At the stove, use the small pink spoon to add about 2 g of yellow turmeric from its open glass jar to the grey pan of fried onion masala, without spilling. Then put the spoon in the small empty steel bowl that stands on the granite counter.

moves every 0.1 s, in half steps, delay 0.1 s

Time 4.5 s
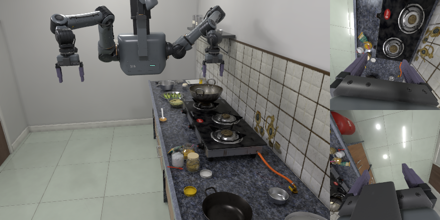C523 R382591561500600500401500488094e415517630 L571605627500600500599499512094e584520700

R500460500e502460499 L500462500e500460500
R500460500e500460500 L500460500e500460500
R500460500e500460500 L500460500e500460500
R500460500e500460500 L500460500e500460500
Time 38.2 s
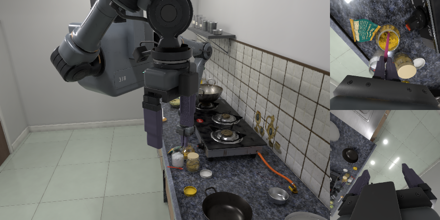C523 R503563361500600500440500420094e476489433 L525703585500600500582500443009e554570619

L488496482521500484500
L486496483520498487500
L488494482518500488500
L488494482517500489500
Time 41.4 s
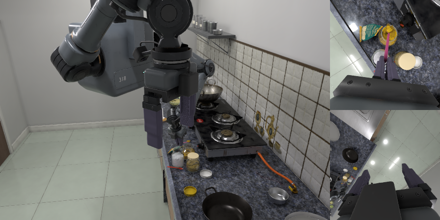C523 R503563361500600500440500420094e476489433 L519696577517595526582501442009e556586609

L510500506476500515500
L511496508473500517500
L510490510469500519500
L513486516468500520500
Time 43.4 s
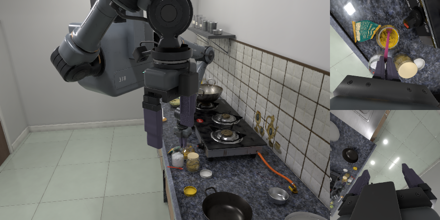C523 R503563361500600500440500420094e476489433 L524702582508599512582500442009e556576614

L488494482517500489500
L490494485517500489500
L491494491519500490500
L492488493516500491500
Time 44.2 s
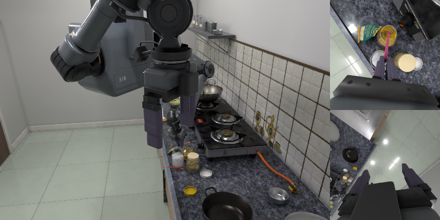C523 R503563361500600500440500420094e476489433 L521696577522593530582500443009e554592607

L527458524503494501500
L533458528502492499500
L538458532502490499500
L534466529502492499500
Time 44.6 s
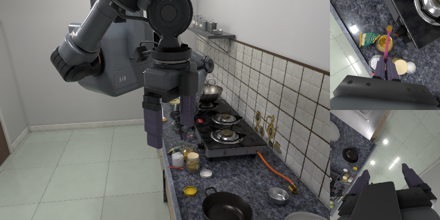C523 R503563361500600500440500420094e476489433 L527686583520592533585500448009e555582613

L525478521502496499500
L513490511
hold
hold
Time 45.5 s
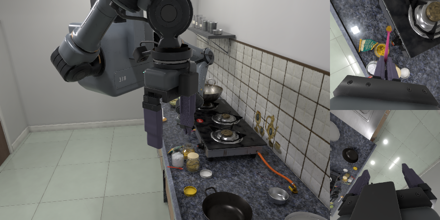C523 R503563361500600500440500420094e476489433 L531683584518592534588500453009e555582612

L476526456500484500500e524558426
L480532459500486500500e525544425
L484538466498488501500e520528441
L489542479493492504500e507502487
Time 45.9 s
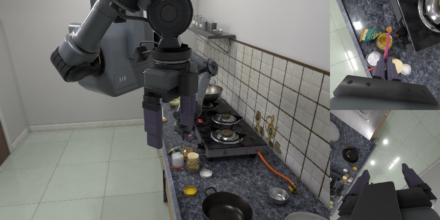C523 R503563361500600500440500420094e476489433 L526689575515592536593500462009e560592597

L493542492485498506500
L497528504478500510500
L502514508472500511500
L507502508467500511500
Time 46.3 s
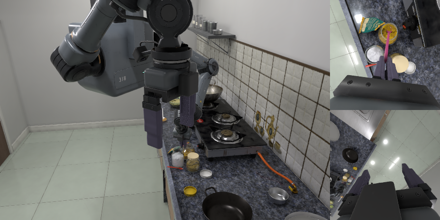C523 R503563361500600500440500420094e476489433 L524697574508596526594501465009e558582608

L508492511465500512500
L510486515463500511500
L512486518463502511500
L511490521463502511500
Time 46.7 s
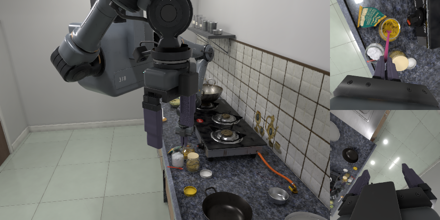C523 R503563361500600500440500420094e476489433 L526696577499600501594501465009e552566622

L512496523464500513500
L512502526465500512500
L512510526469500510500
L507518521479500507500
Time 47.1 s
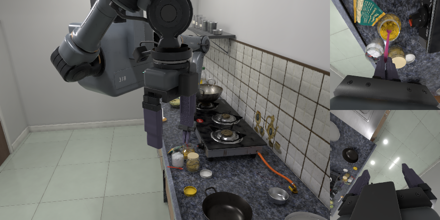C523 R503563361500600500440500420094e476489433 L528696582490596475593500464009e549559627

L505524513
L505526509500500500500
L504524512504500498500
L503518510513500495500
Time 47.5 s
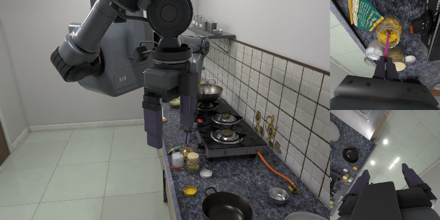C523 R503563361500600500440500420094e476489433 L530701585488594469593500464009e550563625

L501514502525500491500
L500508491528500489500
L496502488530500488500
L493498488530500488500
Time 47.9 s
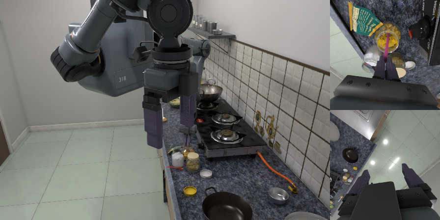C523 R503563361500600500440500420094e476489433 L530703585495599486593500464009e551567623

L494496485528500489500
L493496483525500491500
L493496483525500491500
L492496481523500492500
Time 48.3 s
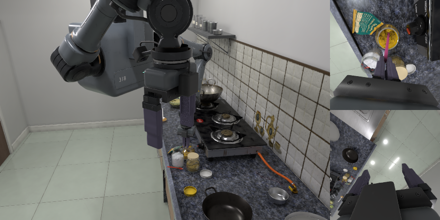C523 R503563361500600500440500420094e476489433 L528703582503600506593500464009e554573618

L493496479521500493500
L491494480521500493500
L491494480519500494500
L494494485519500494500
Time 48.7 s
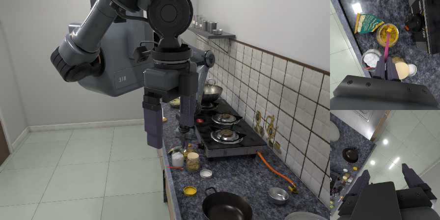C523 R503563361500600500440500420094e476489433 L526701577508597522593500464009e557583610

L495494491519500492500e509552445
L494488494515500494500e508542448
L497480495513500495500e507534458
L505470502510498497500e506514478
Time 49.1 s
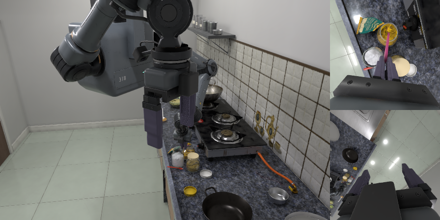C523 R503563361500600500440500420094e476489433 L525699575513594533593500464009e558592600

L514462509504496500500e507488501
L521458518503494501500
L528458523500492500500
L535460527502492499500
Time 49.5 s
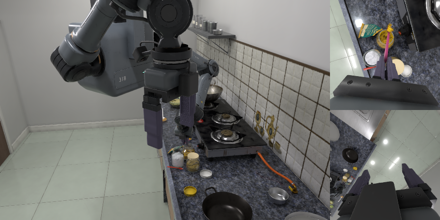C523 R503563361500600500440500420094e476489433 L529690577513592536594500467009e560586603

L538460532502492499500
L533468528502492499500
L526478522
L513490511
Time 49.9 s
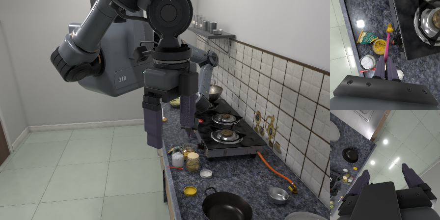C523 R503563361500600500440500420094e476489433 L536683583511592538596500473009e559577610

L505498504500498500500
L500500500
hold
hold
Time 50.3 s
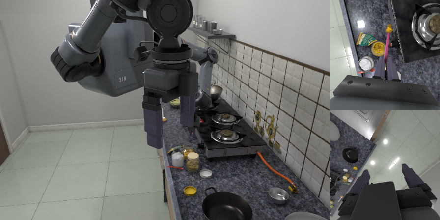C523 R503563361500600500440500420094e476489433 L537682584511592538596500474009e559576611

hold
hold
L505492509503500501500
L509480520503498501500
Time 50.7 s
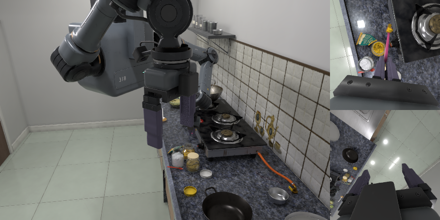C523 R503563361500600500440500420094e476489433 L537682584511592538596500474009e559575611

L513468536504496498500
L516456550504494498500
L520450562504494500500
L524446569506494499500
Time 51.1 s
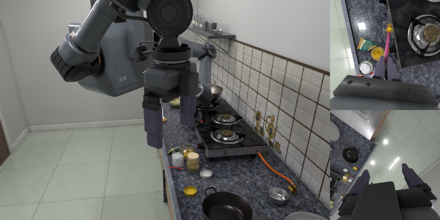C523 R503563361500600500440500420094e476489433 L541674593510591541597500477009e555563620

L525446571504492500500
L526450573504492500500
L527452576504492500500
L528452578502492499500
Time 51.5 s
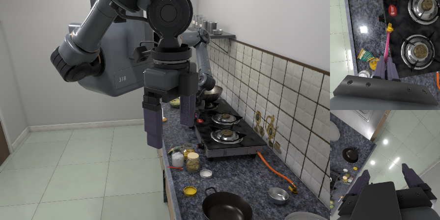C523 R503563361500600500440500420094e476489433 L546662609508589545598500482009e545545630

L529454582500492500500e426420535
L530454586500492500500
L531454588499490498500
L531454590500490500500
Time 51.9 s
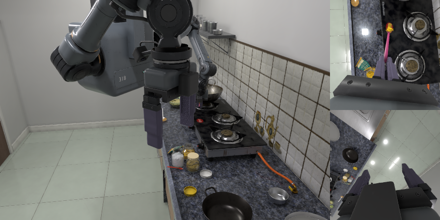C523 R503563361500600500440500420094e476489433 L553652627505589546599500489009e530529637

L532458592500492500500
L532462592500492500500
L533470594502490499500e470482503
L534478597502490499500
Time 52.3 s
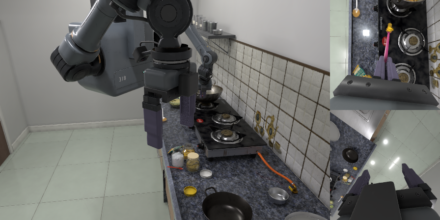C523 R503563361500600500440500420094e476489433 L560643647501589546600501496009e521521637

L533486598500490500500
L535494599500490500500
L535500599502488499500
L535500599502488499500
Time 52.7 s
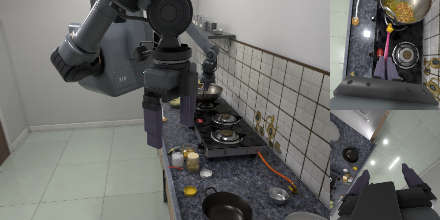C523 R503563361500600500440500420094e476489433 L568641669498589546600501504009e523523637

L533500598500488500500
L534502597500488500500e536542499
L534502597502490499500
L532502592501494497500
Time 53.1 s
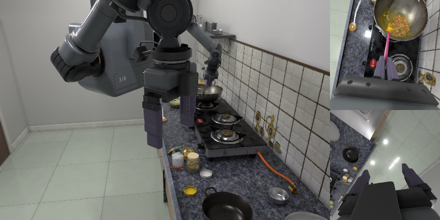C523 R503563361500600500440500420094e476489433 L576641691493589545599501514009e531531636

L523502581497496495500
L517500568492498489500
L510496556485500481500
L507494546480500476500
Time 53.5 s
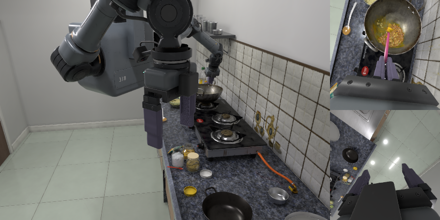C523 R503563361500600500440500420094e476489433 L581641708498591541599495516009e535538636

L503494539477498474500
L502494533476498472500
L497496529478496471500
L495498521479494470500
